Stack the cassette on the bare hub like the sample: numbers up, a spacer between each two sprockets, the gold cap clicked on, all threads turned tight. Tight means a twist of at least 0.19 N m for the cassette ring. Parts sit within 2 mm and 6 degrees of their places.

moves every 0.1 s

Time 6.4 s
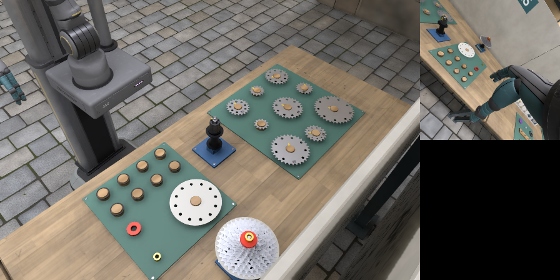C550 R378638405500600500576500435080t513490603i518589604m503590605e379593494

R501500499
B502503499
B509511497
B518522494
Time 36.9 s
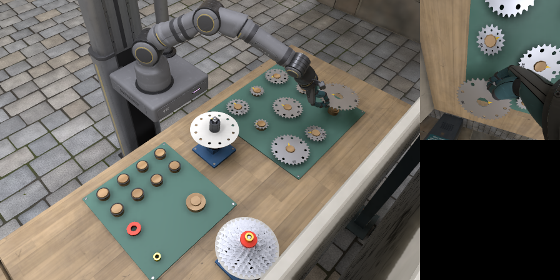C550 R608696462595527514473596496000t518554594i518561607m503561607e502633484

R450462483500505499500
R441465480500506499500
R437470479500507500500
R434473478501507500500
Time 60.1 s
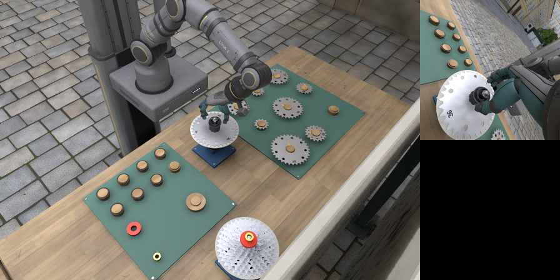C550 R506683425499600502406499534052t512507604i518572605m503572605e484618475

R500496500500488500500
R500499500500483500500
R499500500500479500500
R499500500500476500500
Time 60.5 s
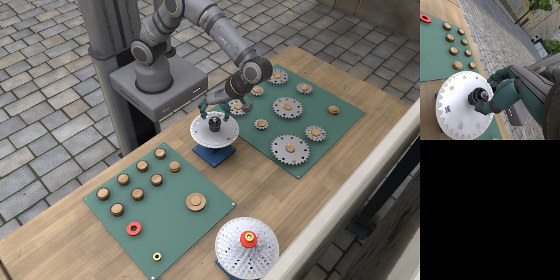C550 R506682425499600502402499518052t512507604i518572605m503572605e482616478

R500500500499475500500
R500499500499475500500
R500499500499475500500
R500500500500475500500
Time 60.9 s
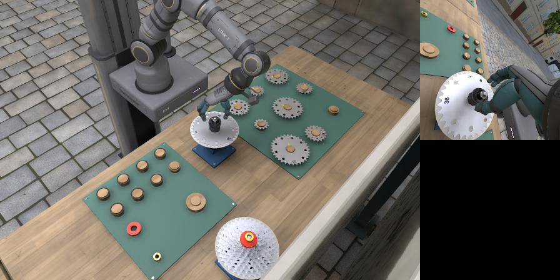C550 R506682425499600501401499490052t512507604i518572605m503572605e479613482

R500500500500474500500
R500500500500474499500
R500499500500475499500
R499500500500475499500
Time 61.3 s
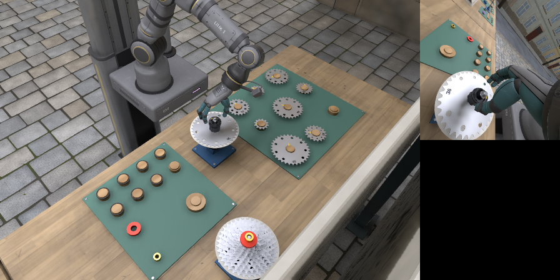C550 R507682425499600501408499461052t512507604i518572605m503572605e474610485

R500500500500475500500
R500500500500475500500
R500500500500475500500
R500500500500475499500
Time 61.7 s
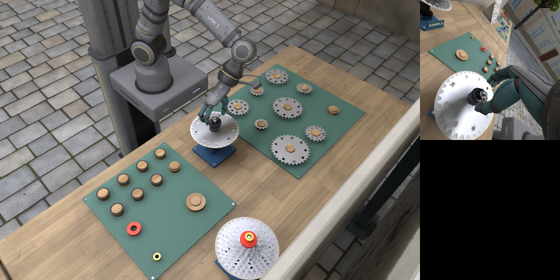C550 R507683425499600500422499437052t512507604i518572605m503572605e468607488

R500500500500475499500
R499499500500475499500
R499499500500475500500
R499500500500475500500
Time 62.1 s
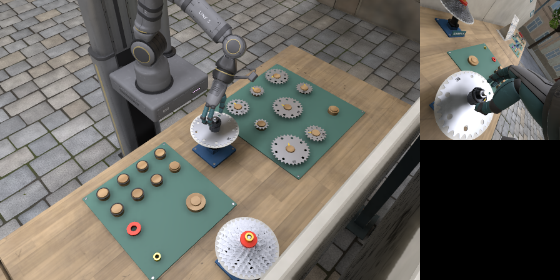C550 R506682425499600500443500418052t512507604i518572605m503572605e461605491

R500500500500475500500
R500500499500477499500
R500500499500480499500
R500500500500485500500
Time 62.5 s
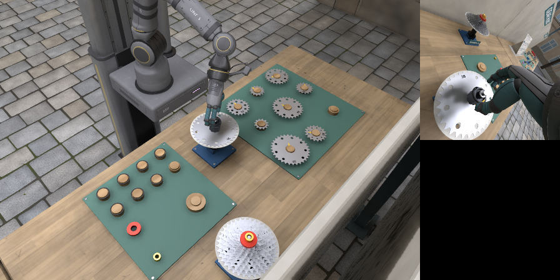C550 R507682425500600500467500406052t512507604i518572605m503572605e455604494

R500500500500489500500
hold
hold
hold
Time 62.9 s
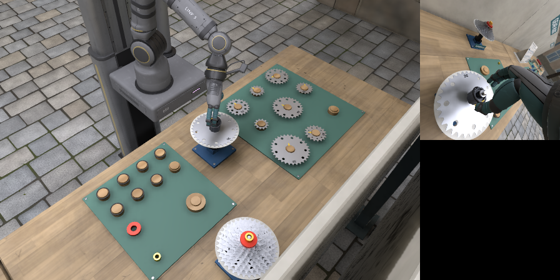C550 R507683426500600500476500403052t512507604i518572605m503572605e453604495

hold
Rt500506500i500495500m500495500
Ri500490500
Rt500506500i500495500m500495500
Rt500505500i500495500m500495500
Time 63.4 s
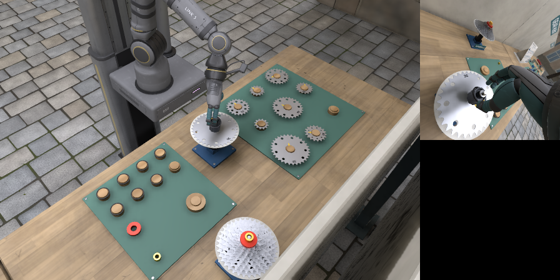C550 R507683426500600500476500403040t513513604i518565606m503567605e452604495

Rt500504500i500497500m500495500
Rt500504500
Rt501507499i500494499
Rt500501500i500499500m500499500
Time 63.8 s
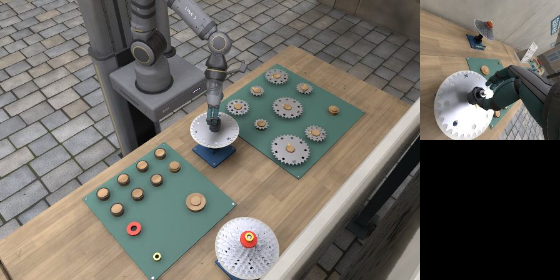C550 R507683426500600500476500403030t513518604i518560605m503562605e453604495

Rt500506499i500495499m500497499
Rt500498500i500502500m500499500
hold
Rt500497501
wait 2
R500503499
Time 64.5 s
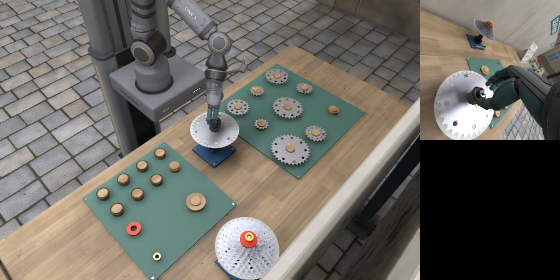C550 R507683426500600500476500403031t513517605i518561605m503561605e453604495

R500506499
R500508499
R500508499
R500507499
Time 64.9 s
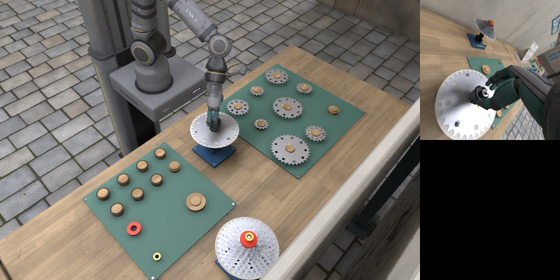C550 R507685426500600500476500403032t513517605i518561605m503561605e453604494

R500507499
R500507499
R500507500
R499507500
